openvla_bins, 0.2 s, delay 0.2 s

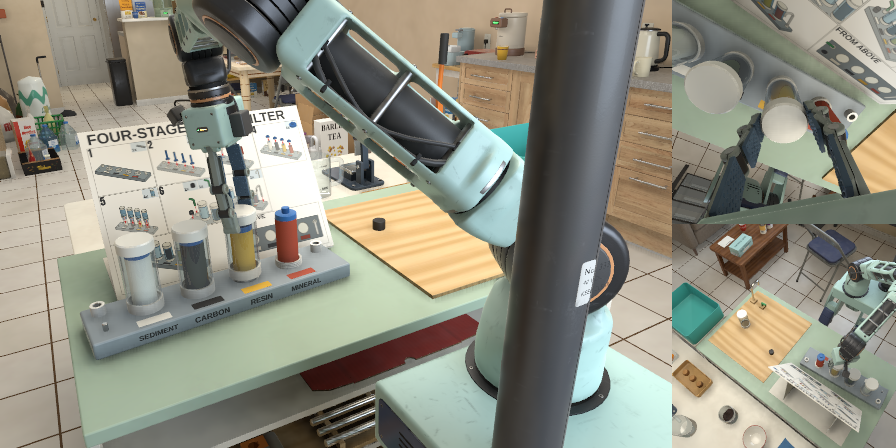R -161 -18 898, 15 92 37, 25 -40 88, 54. Base. Camera 483, -2 -92 -39

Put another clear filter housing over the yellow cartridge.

128 128 128 128 126 128 130 128 128 128
